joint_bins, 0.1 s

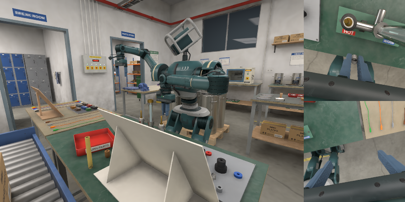R joints 24 131 -11 111 130 -92 9, 285 -437 363, 0 0 -100, 0 -100 0, 110. L joints 85 27 -87 124 -94 93 -83, 318 53 139, 0 0 -100, 0 -100 0, 15. Torso joints 372. Base. Camera 984 591 395, -70 -68 -20, -70 72 -2

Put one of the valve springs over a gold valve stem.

128 128 128 128 128 128 128 255 132 113 128 120 132 128 136 24 129 128 128 128
